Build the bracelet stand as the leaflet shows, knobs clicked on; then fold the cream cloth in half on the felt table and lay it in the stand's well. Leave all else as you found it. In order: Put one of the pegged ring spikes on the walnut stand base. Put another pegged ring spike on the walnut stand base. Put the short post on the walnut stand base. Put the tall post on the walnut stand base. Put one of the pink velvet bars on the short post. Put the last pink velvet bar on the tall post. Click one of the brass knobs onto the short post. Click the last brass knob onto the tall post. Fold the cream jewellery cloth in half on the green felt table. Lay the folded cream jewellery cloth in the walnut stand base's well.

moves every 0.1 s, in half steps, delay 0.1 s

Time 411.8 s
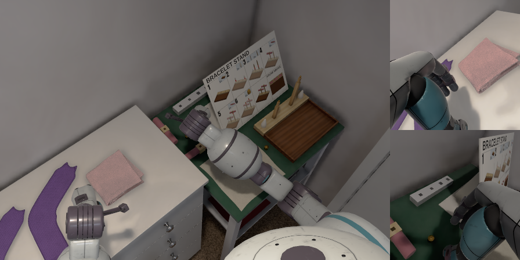C557 R494810456481598508553503585043t521526653i530589655m506589654e579796372 L422773354500600500551500414060t521482653i530402654m506402654e425799251

R437528542494536506500i500501500
R427530552490532501500m500501501e387456524
R418532560484526499500e379434535
R424532557483522500500e386426533
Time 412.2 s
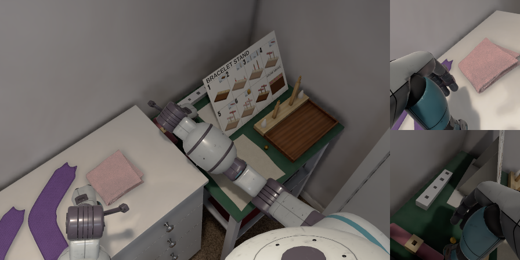C557 R480815465480598507571509569042t521527653i530589654m506589655e556788375 L422773354500600500551500414060t521482653i530402654m506402654e425799251

R440532544483518500500e405432525
R465534527
R485534513
R499526504
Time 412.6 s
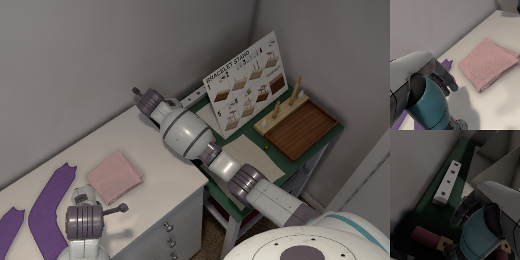C557 R468821472482598499578515561042t521527653i530589654m506590655e542778378 L422773354500600500551500414060t521482653i530402654m506402654e425799251

R503510503
hold
hold
hold
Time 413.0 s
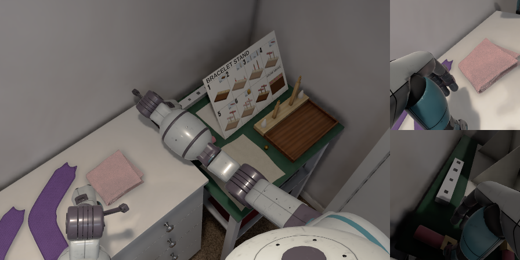C557 R468823472481598500578515561042t521527653i530589654m506590655e542779378 L422773354500600500551500414060t521482653i530402654m506402654e425799251

hold
R494518497493500499500t500502500i500499500m500498500
R490534493487500499500m500499500
R489544494t500506499i500497500m500498499
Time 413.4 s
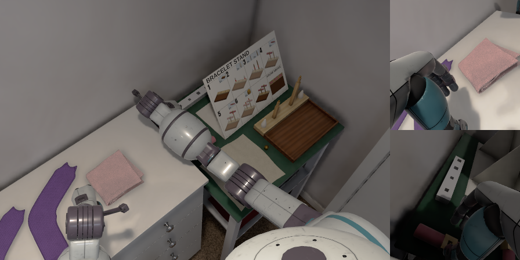C557 R468827472482598496578517560040t521528653i530589654m506588655e540777378 L422773354500600500551500414060t521482653i530402654m506402654e425799251

R494540497494500500500t500501500i500499500m500499500
R497532497i500499500
R500522500
R500512500
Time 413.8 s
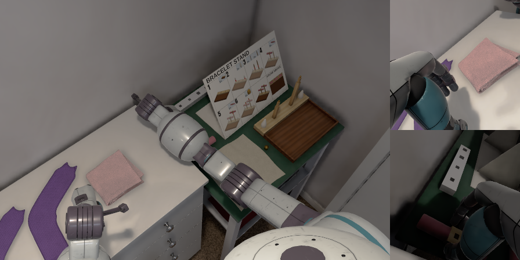C557 R467833471482598493578519560037t521530653i530587654m506587655e538777378 L422773354500600500551500414060t521482653i530402654m506402654e425799251

Rt500499500
hold
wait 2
Rt500503500i500497500m500496500
Rt500505500i500496500m500495500
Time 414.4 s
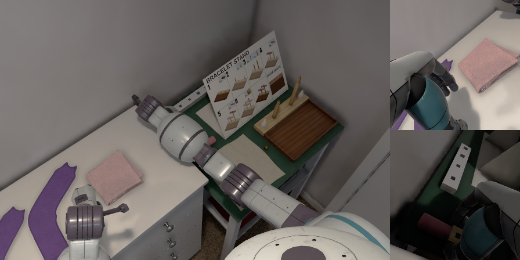C557 R467834471482598493578519560038t521529653i530587654m506587655e538777378 L422773354500600500551500414060t521482653i530402654m506402654e425799251

Ri500496500m500494500
Rt500504500i500496500m500494500
Rt500499500i500496500m500498500
Ri500496500m500500499
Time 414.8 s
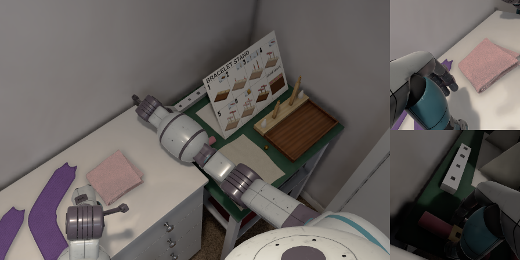C557 R467834471482598493578519560029t521533653i530582654m506581655e538777378 L422773354500600500551500414060t521482653i530402654m506402654e425799251

Rt500504499i500499500m500498499
Rt501512498i500497499m500496499
Rt502518496i500493498m500494499
Rt501517496i500491497m500494498
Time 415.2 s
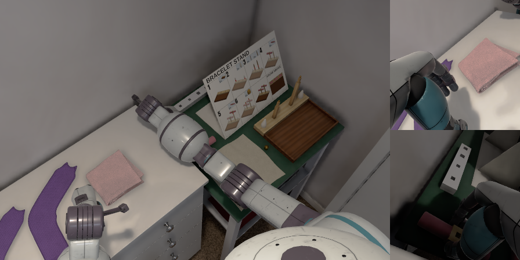C557 R467834471482598493578519560026t522534653i530581655m506581655e538777378 L422773354500600500551500414060t521482653i530402654m506402654e425799251

Rt501516496i500490497m500492497
R500502500
hold
hold
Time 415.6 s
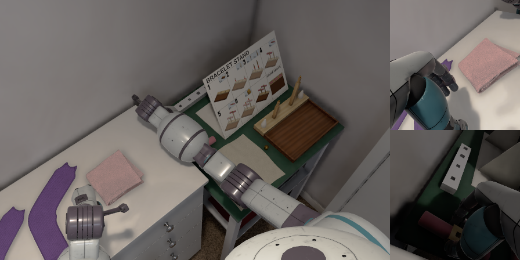C557 R467834471482598493578519560025t522535653i530581654m505580654e538777378 L422773354500600500551500414060t521482653i530402654m506402654e425799251

R504476499
R513450493
R535434481507496501500
R562438466514490503500e590564482
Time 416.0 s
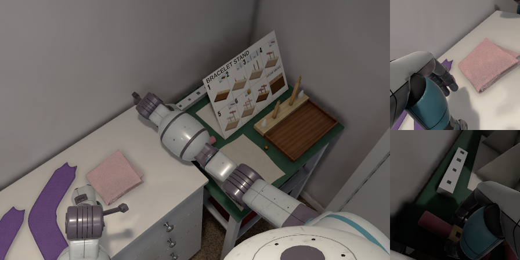C557 R469826470481598495577518561025t522535653i530581654m505580654e542780377 L422773354500600500551500414060t521482653i530402654m506402654e425799251

R586450453520488503500e620580472
R596452448520486503500
R597462450516482501500
R594466458510480501500
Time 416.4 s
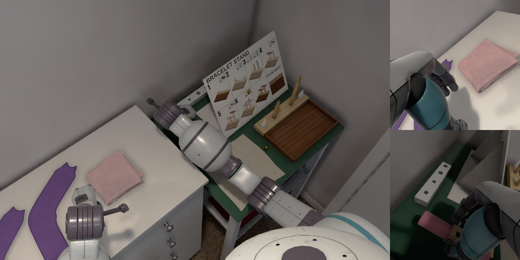C557 R487816461479598507571510570025t522535653i530581654m505580654e567795371 L422773354500600501551500414060t521482653i530402654m506402654e425799251

R586470467506472500500
R579472474499464499500e613512493
R579474477497460497500e615500500
R582472480496458499500
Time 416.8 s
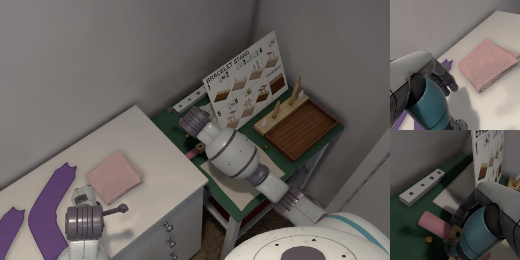C557 R504810455478598504553508584025t522535653i530581654m505580654e589798369 L422773354500600501551500414060t521482653i530402654m506402654e425799251

R585474480496458499500
R586472481496458499500
R589470489497460497500
R591470499497460497500
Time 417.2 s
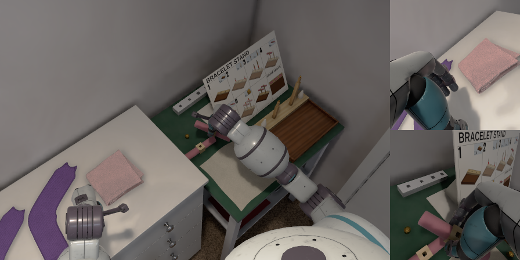C557 R521805451480598496527509596025t522535653i530581654m505580654e612796368 L422773354500600501551500414060t521482653i530402654m506402654e425799251

R591472511496458496500
R591472519494458497500e603452506
R589470526496458496500
R589470535496460496500
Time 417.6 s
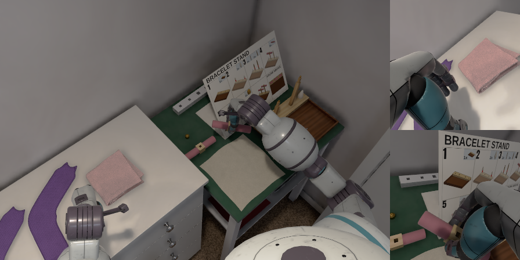C557 R537800454484598490503511599025t522535653i530581654m505580654e627790369 L422773354500600500551500414060t521482653i530402654m506402654e425799251

R588470545497460494500
R590470554497460494500
R590468563497460494500
R591470567497460494500
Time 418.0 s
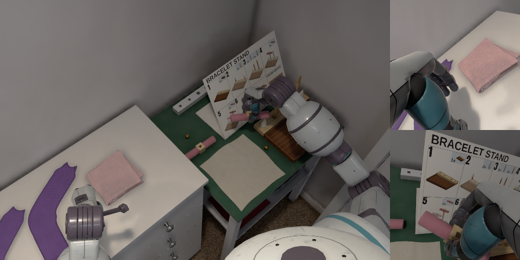C557 R555794463492598484475513596025t522535653i530581654m505580654e643778372 L422773354500600501551500414060t521482653i530402654m506402654e425799251

R592468569497460494500
R591470567497460494500
R584474560497460494500
R570482552497462494500
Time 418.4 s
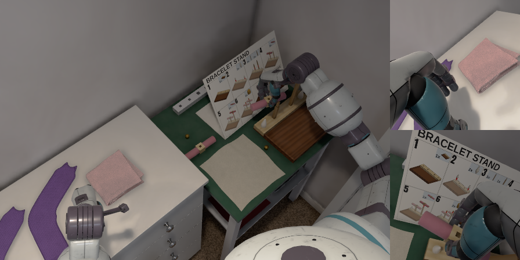C557 R573788477501598481450517585025t522535653i530581654m505580654e650766378 L422773354500600500551500414060t521482653i530402654m506402654e425799251

R557504542499472496500
R544526532500484497500
R528542520
R513538510
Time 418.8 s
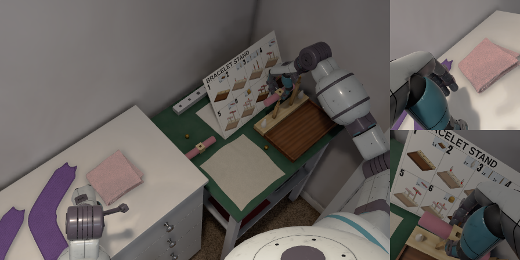C557 R584791485507598481436519575025t522535653i530581654m505580654e650760381 L422773354500600500551500414060t521482653i530402654m506402654e425799251

R503526503
Rt500516496
hold
hold
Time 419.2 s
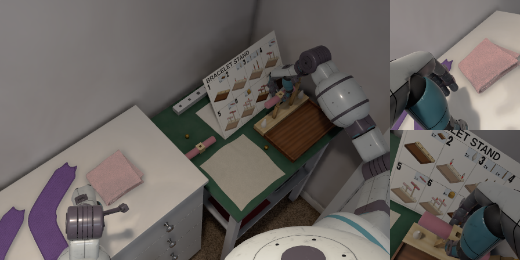C557 R585795485507598481437519575025t522535653i530581654m505580654e650762381 L422773354500600500551500414060t521482653i530402654m506402654e425799251

hold
R501502499501498501500
R501504496504494501500
R501506496506494503500
R501506496506496503500
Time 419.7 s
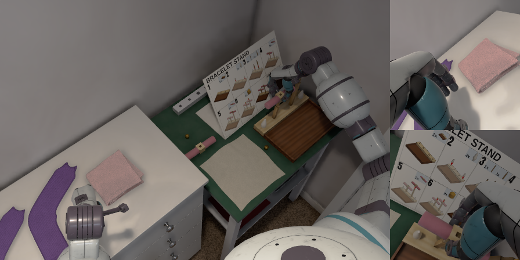C557 R585795485507598483435517574025t521535653i530581654m505580654e651762379 L422773354500600500551500414060t521482653i530402654m506402654e425799251

R503510497503496503500
R500512500
R499512501
R499512499
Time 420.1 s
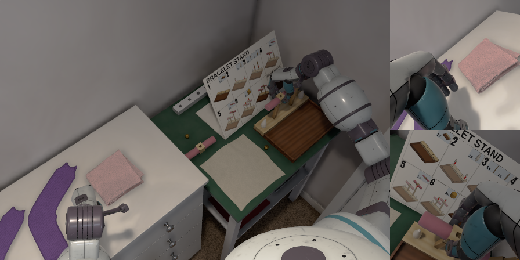C557 R585797485506599485433515573025t521535653i530581654m505580654e652763378 L422773354500600500551500414060t521482653i530402654m506402654e425799251

R500512500
R500512500
R500512500
R500514500
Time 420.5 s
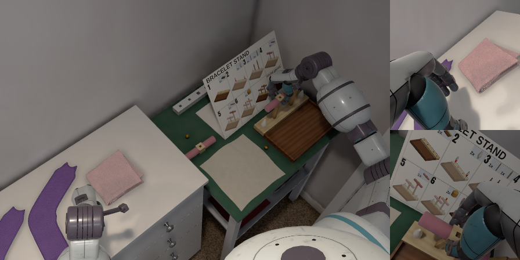C557 R585799485506599485433515573025t521535653i530581654m505580654e651764378 L422773354500600500551500414060t521482653i530402654m506402654e425799251

R500514500
R500512500
R500512500
R500512500
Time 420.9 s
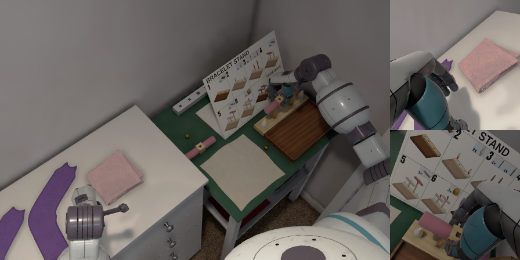C557 R585802485506599485433515573025t521535653i530581654m505580654e651765377 L422773354500600500551500414060t521482653i530402654m506402654e425799251

R500512500
R500510500
R500512500
R500512500
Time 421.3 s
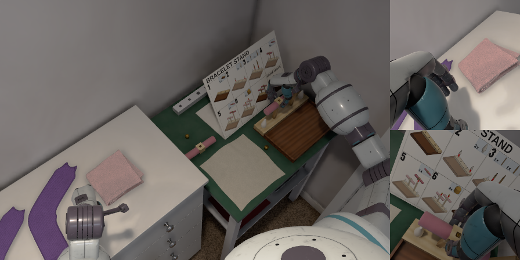C557 R585805485506599485433515573025t521535653i530581654m505580654e651766377 L422773354500600500551500414060t521482653i530402654m506402654e425799251

R500510500
hold
hold
Rt500512497i499493498m501493498
Rt500505499i500497499m500497499
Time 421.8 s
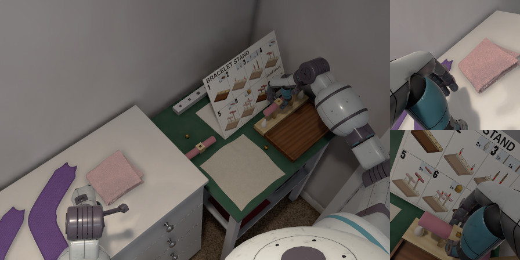C557 R585806485506599485433515573025t521534653i530580654m506580654e651766377 L422773354500600500551500414060t521482653i530402654m506402654e425799251

Rt500499500i500501500m500501500
hold
Ri500501500m500501500
Rt500499500i500501500m500501500
Rt500498500i500503500m500503500
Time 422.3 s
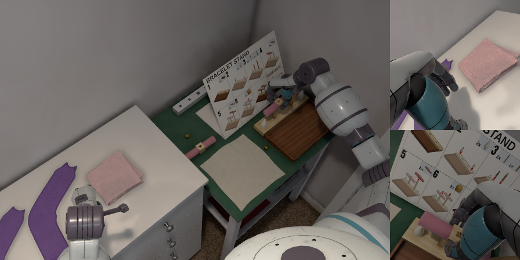C557 R585806485506599485433515573029t521532653i530582654m505582655e651766376 L422773354500600500551500414060t521482653i530402654m506402654e425799251

Rt500494500i500507500m500509500
Rt500492500i500508500m500509500
Rt500494500
hold
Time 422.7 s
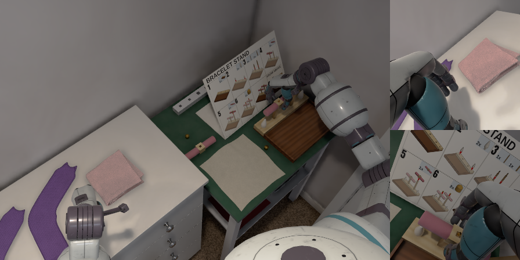C557 R585806485506599485433515573045t521525653i530590654m505591655e651766376 L422773354500600500551500414060t521482653i530402654m506402654e425799251

hold
R500498500
R500478500
R499450499
R491420497
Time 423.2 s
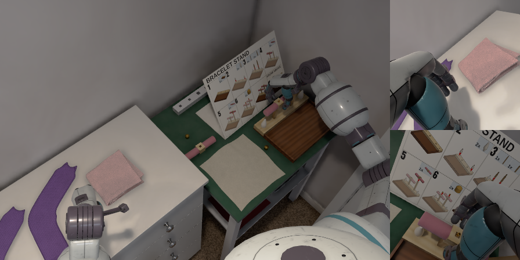C557 R585804485506599485433515573046t521524653i530591654m505591655e651766377 L422773354500600500551500414060t521482653i530402654m506402654e425799251

R482408490
R452424478501502501500
R423452467506502503500
R402488454506502503500
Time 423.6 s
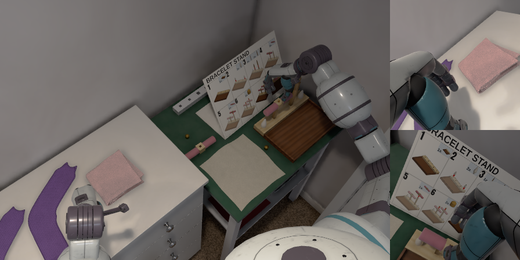C557 R576787481505599487433513574046t521524653i530591654m505591655e651762380 L422773354500600500551500414060t521482653i530402654m506402654e425799251

R398506453506502503500
R395516453506502503500
R396518454506502503500
R395518453506502503500
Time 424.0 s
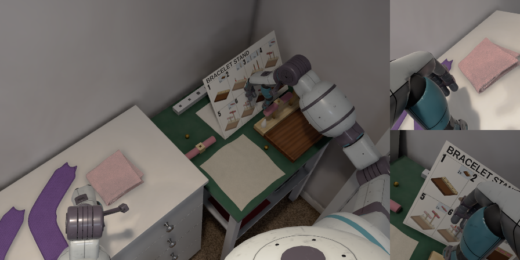C557 R556789471503600491434508575046t521524653i530591654m505591655e645769379 L422773354500600500551500414060t521482653i530402654m506402654e425799251

R396518454506504503500
R396518454506504503500e448544496
R396518454506502503500
R396518451506502503500
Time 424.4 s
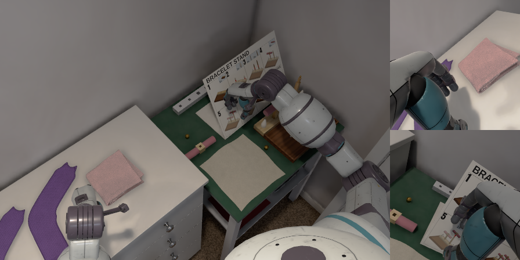C557 R535793461501600495436504577046t521524653i530591654m505591655e635777378 L422773354500600500551500414060t521482653i530402654m506402654e425799251

R398520453507502504500
R399530454509502503500
R405542457509502503500
R416560462506502503500
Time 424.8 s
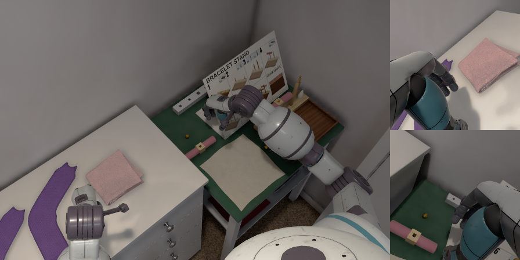C557 R517797453500600500437500578046t521524653i530591654m505591655e626783378 L422773354500600500551500414060t521482653i530402654m506402654e425799251

R432578469
R455586481
R476584487
R491566494
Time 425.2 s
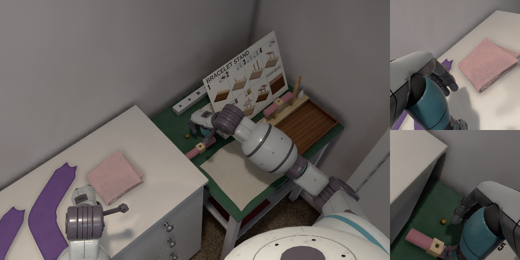C557 R504814447499600501438498578046t521524653i530591654m505591655e617792371 L422773354500600500551500414060t521482653i530402654m506402654e425799251

R497550497
R500526500
hold
hold
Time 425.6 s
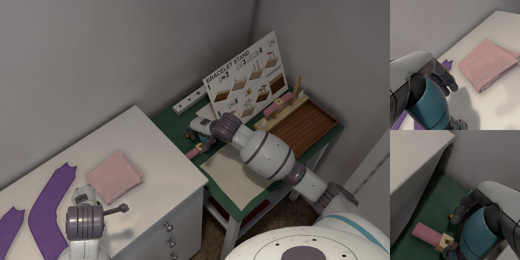C557 R504821447498600501438498578046t521524653i530591654m505591655e617794369 L422773354500600500551500414060t521482653i530402654m506402654e425799251

R501500501
hold
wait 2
Re493508493
Re477524478
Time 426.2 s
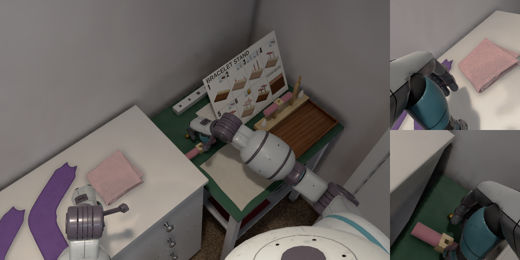C557 R504821447498600501438498578046t521524653i530591654m505591655e617794369 L422773354500600500551500414060t521482653i530402654m506402654e425799251

Re462536465
Re454540461
R499500499501500499500e452538461
Re450536459
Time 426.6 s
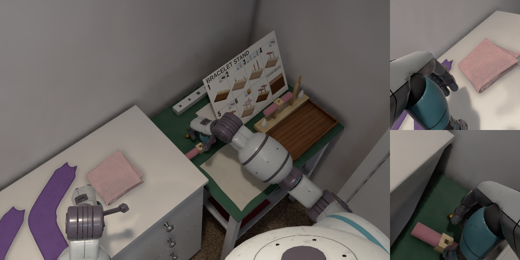C557 R504821447498600501438498578046t521524653i530591654m505591655e608802361 L422773354500600500551500414060t521482653i530402654m506402654e425799251

Re460526469
hold
R501502501
hold
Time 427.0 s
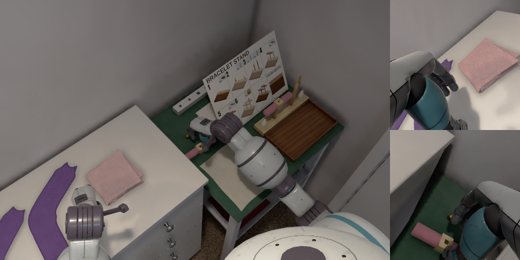C557 R504821447498600502438497578046t521524653i530591654m505591655e604805357 L422773354500600500551500414060t521482653i530402654m506402654e425799251

hold
hold
R499502499t500501500i500501500m500499500
R499520499t500504500i500497500m500496500
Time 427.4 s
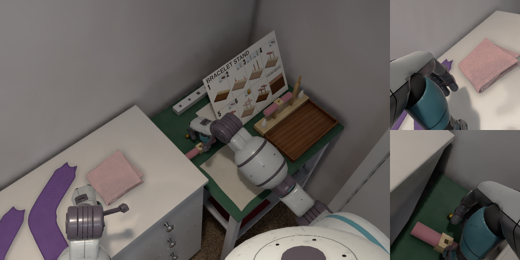C557 R504821447499600502438498578046t521524653i530591654m505591655e604805357 L422773354500600500551500414060t521482653i530402654m506402654e425799251

R499542499500498500500i500499500m500499500
R499554499t501509499i500496500m500498499
R500550500t500501500i500499500m500499500
R500540500t500502500i500499500m500498500
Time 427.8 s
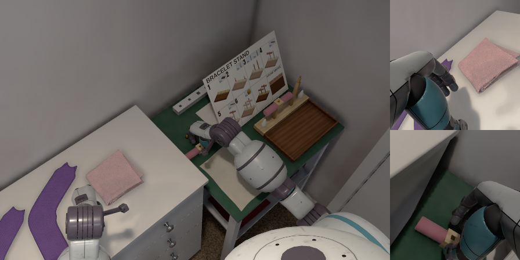C557 R504831447499600502437498578037t522531653i530588654m505589654e604806354 L422773354500600500551500414060t521482653i530402654m506402654e425799251

R500530500t500497500m500499500
Rt500498500
R500506500
R500500500
